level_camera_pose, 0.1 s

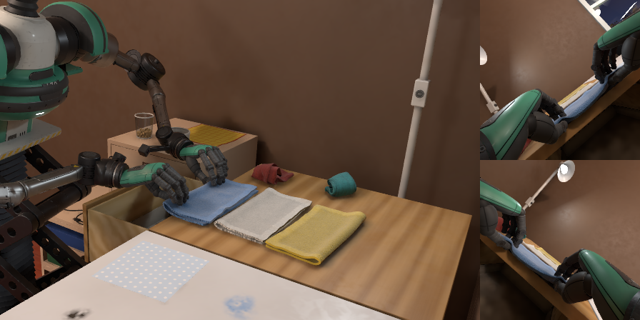R -109 472 1056, 73 68 -12, 67 -74 -11, 1, tips 16 44 122, 21 60 124, 4 58 124, -12 56 122, -28 58 109. L -38 476 1181, 51 68 -53, -47 73 49, 2, tips 17 -41 123, 22 -58 125, 4 -58 125, -12 -53 121, -27 -55 109. Base. Camera 670, 2 33 94, 100 -7 0
R473618514573568488567426489001t500500500i500500500m500500500r500500500l500500500 L490619545551568447453573549002t500500500i500500500m500500500r500500500l500500500 B500500500

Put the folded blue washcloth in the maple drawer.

R472615515572568488567427488000t501512495i499492497m500498499l500501500 L490616546550569448452572550000t501484494i499512496m500505498r500501500l500501500
